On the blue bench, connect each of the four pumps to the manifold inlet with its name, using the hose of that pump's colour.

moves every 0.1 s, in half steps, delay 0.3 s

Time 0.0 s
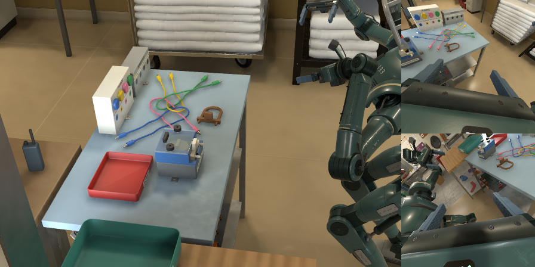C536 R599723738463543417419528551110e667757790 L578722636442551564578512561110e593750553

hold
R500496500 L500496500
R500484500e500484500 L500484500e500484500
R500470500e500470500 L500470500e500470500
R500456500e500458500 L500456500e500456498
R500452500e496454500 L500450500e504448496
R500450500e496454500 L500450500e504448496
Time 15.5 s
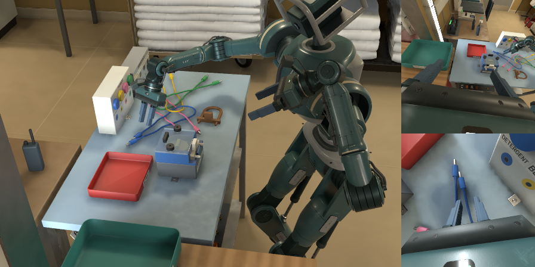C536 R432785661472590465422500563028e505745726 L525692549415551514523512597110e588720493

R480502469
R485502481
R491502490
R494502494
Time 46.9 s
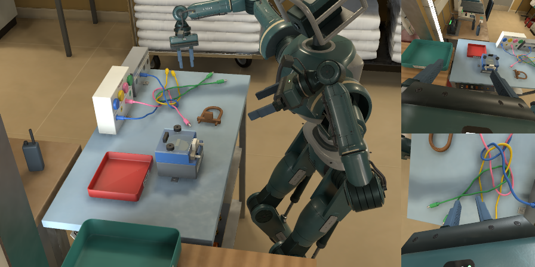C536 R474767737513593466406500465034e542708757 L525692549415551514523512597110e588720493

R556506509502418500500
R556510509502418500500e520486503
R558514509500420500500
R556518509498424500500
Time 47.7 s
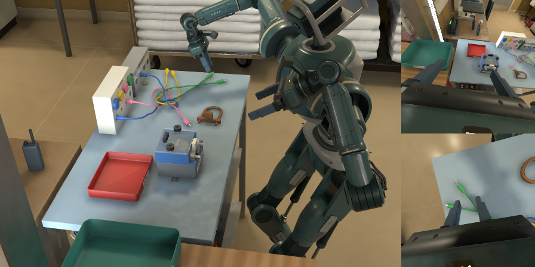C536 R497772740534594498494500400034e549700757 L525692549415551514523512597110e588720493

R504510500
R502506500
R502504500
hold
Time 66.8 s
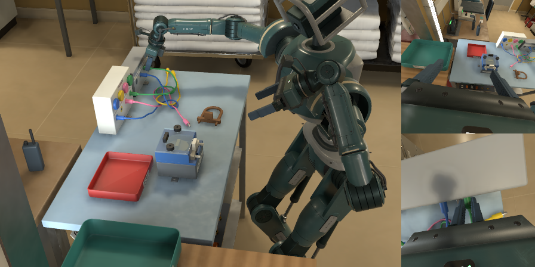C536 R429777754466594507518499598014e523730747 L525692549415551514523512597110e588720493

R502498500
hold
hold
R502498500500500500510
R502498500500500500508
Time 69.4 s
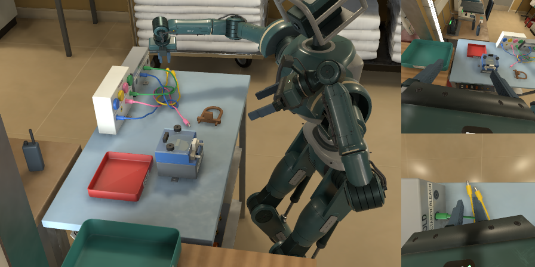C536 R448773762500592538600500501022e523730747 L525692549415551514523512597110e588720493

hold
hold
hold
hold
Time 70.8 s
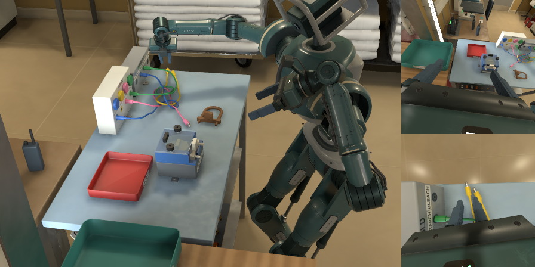C536 R448773762500592538600500501022e523730747 L525692549415551514523512597110e588720493

R496538490
R498548508500498500500
R501550518
R503546522
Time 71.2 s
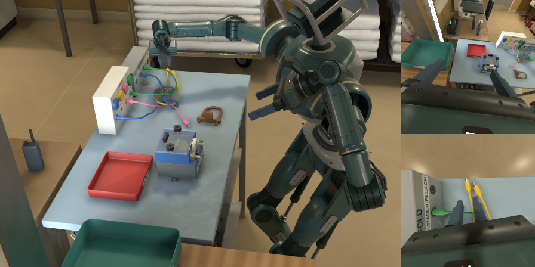C536 R447776757499592538600500502022e522732746 L525692549415551514523512597110e588720493

R505540526
R504526532
R502510538
R498502532
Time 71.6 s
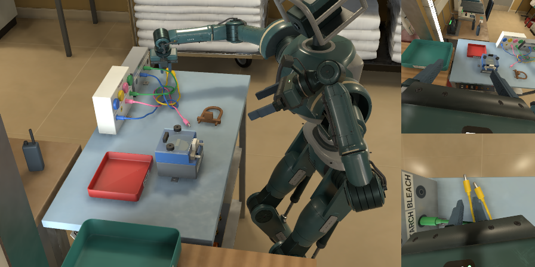C536 R448786761499592539600500503022e523734747 L525692549415551514523512597110e588720493

R499502520
R500502510
R500502504
hold
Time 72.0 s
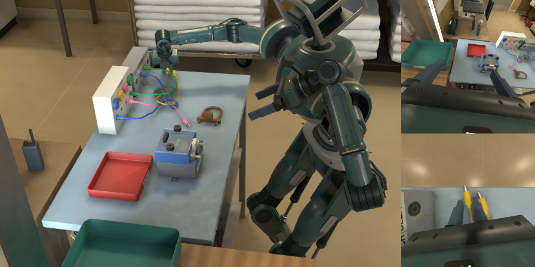C536 R448789768499592538600500503022e524733747 L525692549415551514523512597110e588720493

R500502500
hold
hold
R500500500500500500478
hold
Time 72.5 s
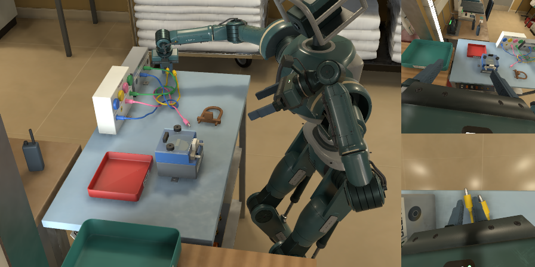C536 R448789768499592538600500503022e524734747 L525692549415551514523512597110e588720493

hold
hold
R500498500
R500482498
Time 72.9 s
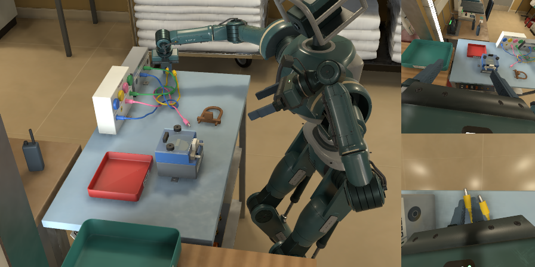C536 R448789768499592539600500503014e524734747 L525692549415551514523512597110e588720493

R500462496500498500500
R498452494502476500500
R494454494502448500500
R494460496504430500500
R492462494504420502500
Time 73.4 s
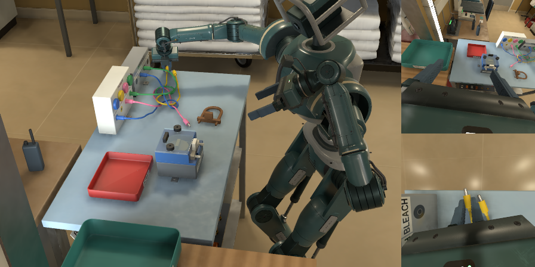C536 R448784768498592539600500505014e525731748 L525692549415551514523512597110e588720493

R492466492504416502500
R494466492504416504500
R496474496502418504500
R498480498502420504500
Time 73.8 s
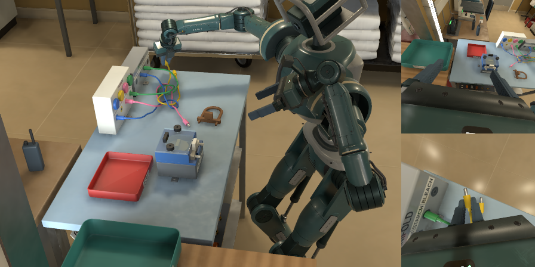C536 R446776767477591535584500555014e535718755 L525692549415551514523512597110e588720493

R496498500502432504500
R494514502502446504500
R492520502500466502500
R494518502500484500500
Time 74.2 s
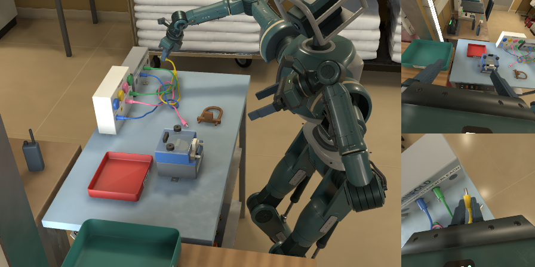C536 R446771766458589518539500592014e542705756 L525692549415551514523512597110e588720493

R496514500
hold
R498504500
hold
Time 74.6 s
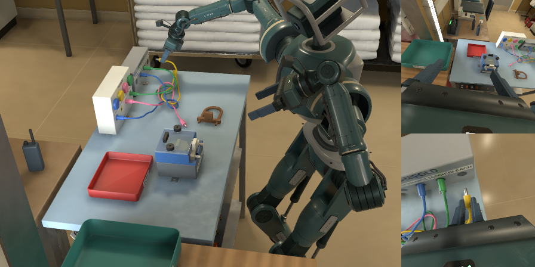C536 R444775766455589509519500598014e542706756 L525692549415551514523512597110e588720493

hold
hold
R490502502500498496500
R478504503498498490500
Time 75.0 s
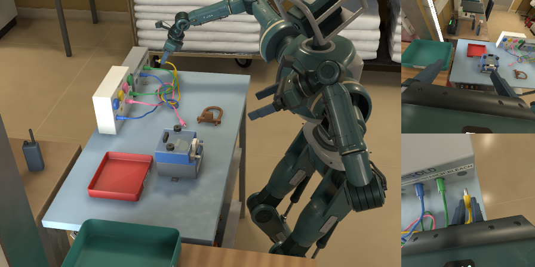C536 R444775766455589509519500598014e541707756 L525692549415551514523512597110e588720493

R472504507499498488500
R472504507499498488500
R474502505
R476500503
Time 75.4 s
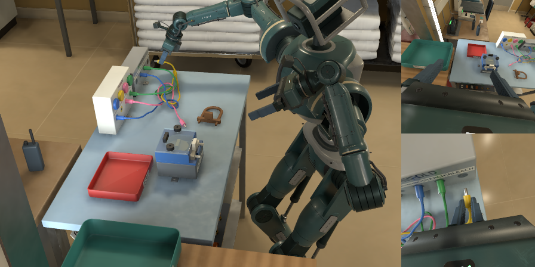C536 R441776766459591508519500598014e537715755 L525692549415551514523512597110e588720493

R482500503
R484500503
R482500505
R478500505500500500500
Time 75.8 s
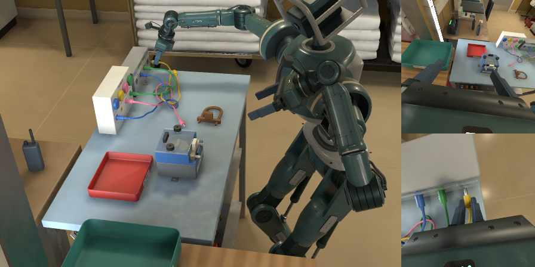C536 R436776767463593507518500598014e530724752 L525692549415551514523512597110e588720493

R472500507
R466502508
R464502508
R459504510
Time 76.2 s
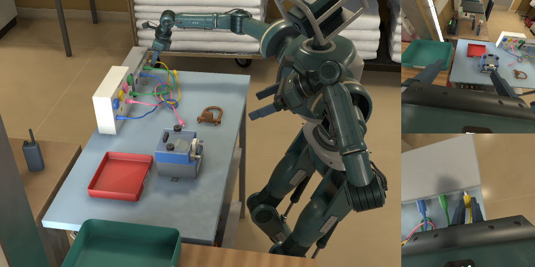C536 R433776768464593507518500598014e526727749 L525692549415551514523512597110e588720493

R457504510
R468502508
R478500505
R488500503
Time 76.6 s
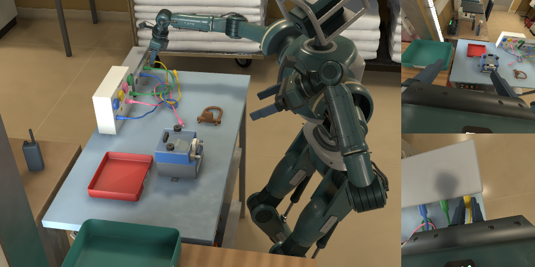C536 R431776768467594506518500598015e521729746 L526691549415550514523512597110e588720493

R496500500
R502498500
R502498498
hold
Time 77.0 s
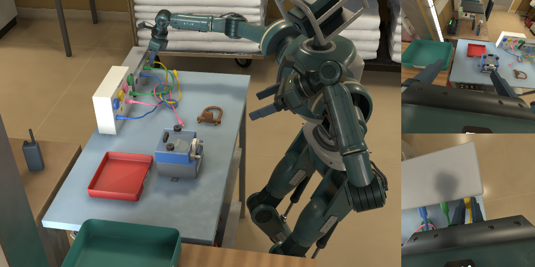C536 R431777768466594507518500598014e524728748 L525692549415551514523512597110e588720493

hold
R502498500500500500500
R502498500
hold
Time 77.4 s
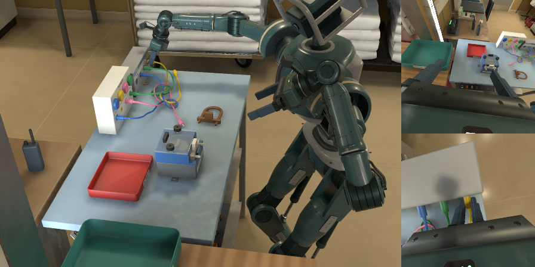C536 R431777768464593507518500598014e525728749 L525692549415551514523512597110e588720493

hold
R504498500500500500514
hold
hold
R500500500
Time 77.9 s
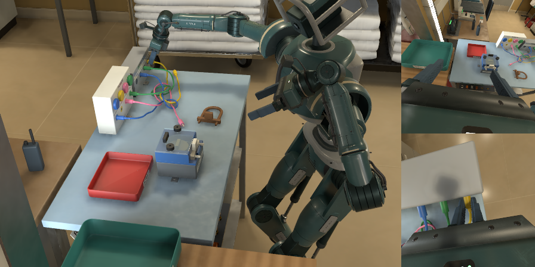C536 R431777768464593507518500598015e525728749 L525692549415551514523512597110e588720493

hold
R510490496500500502500
R524474493
R540460492500514500500
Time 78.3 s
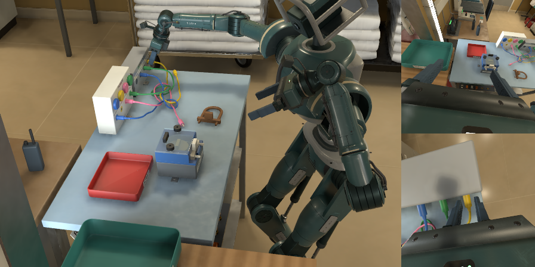C536 R432776768464593507518500598028e525728749 L525692549415551514523512597110e588720493

R549456486500534500500
R553464483500556500500
R553474479498570500500
R551484475498576500500
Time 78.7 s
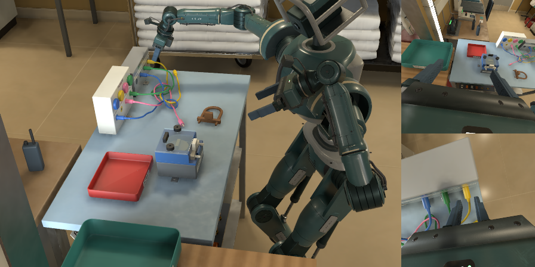C536 R439769766464592512530499595028e534718754 L525692549415551514523512597110e588720493

R549492472498578500500
R547504472500578500500
R545514474500574498500
R537526482500562500500
